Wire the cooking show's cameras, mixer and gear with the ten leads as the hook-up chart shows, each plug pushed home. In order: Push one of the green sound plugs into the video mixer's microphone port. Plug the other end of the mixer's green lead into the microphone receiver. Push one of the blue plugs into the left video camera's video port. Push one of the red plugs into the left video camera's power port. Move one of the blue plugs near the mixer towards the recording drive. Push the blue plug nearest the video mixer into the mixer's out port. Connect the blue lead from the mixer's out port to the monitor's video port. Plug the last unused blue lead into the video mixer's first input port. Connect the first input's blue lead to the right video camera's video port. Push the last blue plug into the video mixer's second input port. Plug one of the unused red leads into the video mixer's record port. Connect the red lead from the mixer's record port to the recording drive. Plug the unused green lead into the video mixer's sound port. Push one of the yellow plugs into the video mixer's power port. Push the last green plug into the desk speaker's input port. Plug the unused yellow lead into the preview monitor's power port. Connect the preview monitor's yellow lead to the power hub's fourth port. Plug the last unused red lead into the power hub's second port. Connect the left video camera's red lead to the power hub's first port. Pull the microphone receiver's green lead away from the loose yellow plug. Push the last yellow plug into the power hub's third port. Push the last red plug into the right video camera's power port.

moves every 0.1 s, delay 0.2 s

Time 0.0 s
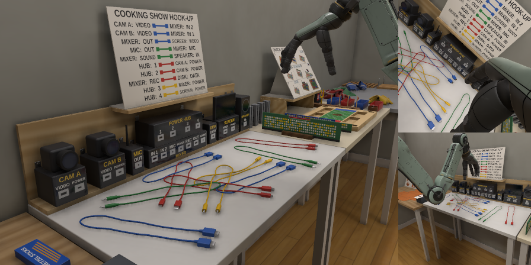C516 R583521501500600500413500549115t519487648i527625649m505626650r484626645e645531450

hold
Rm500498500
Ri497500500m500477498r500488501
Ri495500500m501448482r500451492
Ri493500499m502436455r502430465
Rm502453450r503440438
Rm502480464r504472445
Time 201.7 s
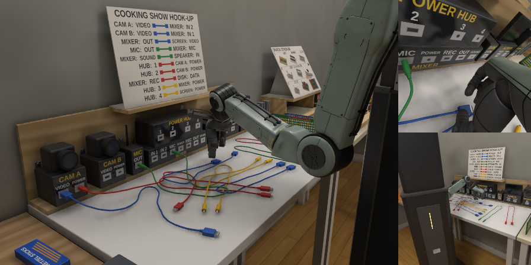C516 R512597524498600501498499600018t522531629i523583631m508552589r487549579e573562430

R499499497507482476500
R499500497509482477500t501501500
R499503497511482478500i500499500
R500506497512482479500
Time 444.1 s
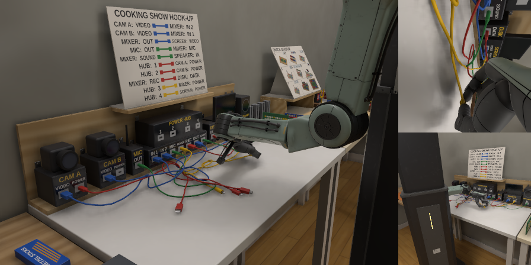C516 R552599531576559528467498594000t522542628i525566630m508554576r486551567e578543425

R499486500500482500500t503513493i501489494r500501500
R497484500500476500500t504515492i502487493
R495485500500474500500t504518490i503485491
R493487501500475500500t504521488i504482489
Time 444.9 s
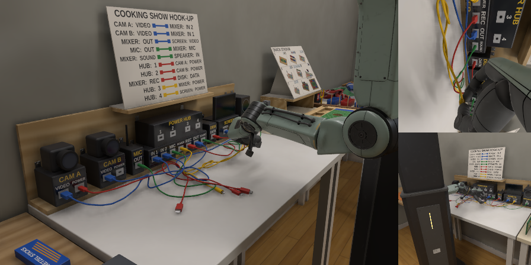C516 R548589533551559563423499564000t523542629i525566631m508554576r486552567e591543408

R495494501500486501500
R495494501500487501500
R495495501500488500500
R495495501500487500500
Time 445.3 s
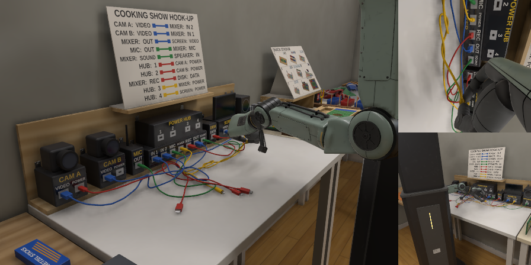C516 R545586534535559573410499545000t523542629i525566631m508554576r486552567e591543405

R494495502500486500500
R493495502500486500500
R493495502500486500500
R492494502500484500500
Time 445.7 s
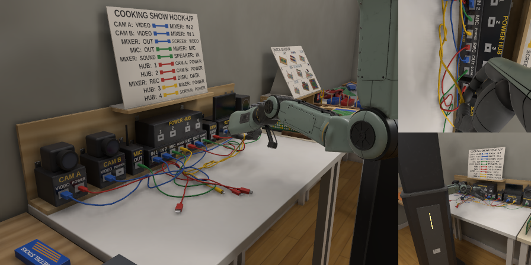C516 R542584535520559578403499526000t523543629i525566631m508554576r486552567e590543404

R490492503500481500500
R488492504499478500500
R486492505499475500500
R484492505499474500500
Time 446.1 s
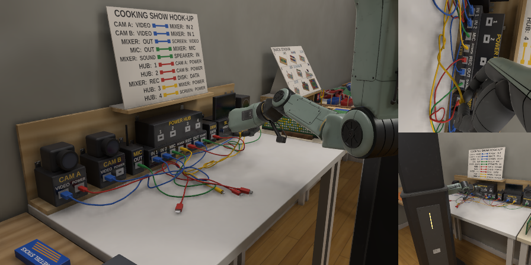C516 R537581536500558581400499501000t523543629i525566631m508554576r486552567e587543408

R480494508499473500500
R476497510499473500500
R473498511499473500500
R473499512499474500500
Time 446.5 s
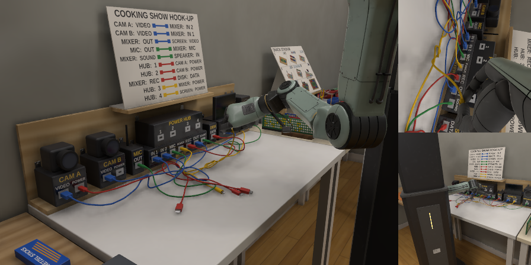C516 R528577538469558575407499463000t523543629i525566631m508554576r486552567e584543424

R473500513499477500500
R474500513499481499500
R478501513499489499500
R482502512499496499500
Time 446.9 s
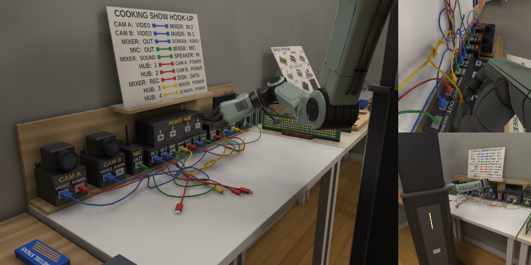C516 R515577543443558558428498431000t523543629i525566631m508554576r486552567e581539448

R488501508
R494500504
R498500501t504523485i505479486m500501499
Rt503519488i504483489m500501498r500501499
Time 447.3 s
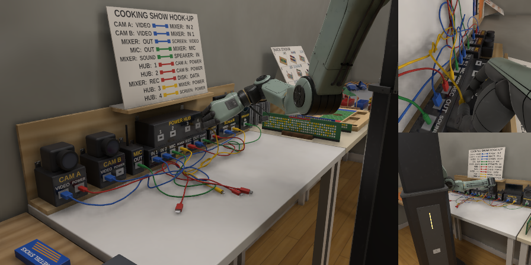C516 R507577548438559551436499423000t523543629i525566631m508554576r486552567e577534460

Rt502515491i503486492m500501497r500501498
Rt502512493i502489494m500500499
R500500500499500501500r500499500
R500500501497499502500m500499501
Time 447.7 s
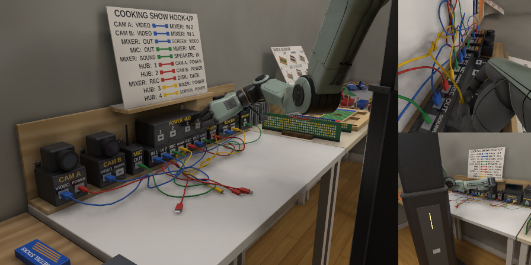C516 R506577548438559551435499424000t523542629i525566631m508555574r486553566e577533460

R499499502495498503500
R499499503493497505500
R499499504492496506500
R499499504493496505500
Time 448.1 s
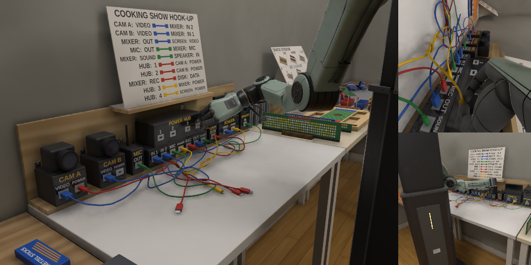C516 R506577548434559547437492423000t523542629i525566631m508554575r486551566e577532463

R499499503494498504500
hold
hold
hold
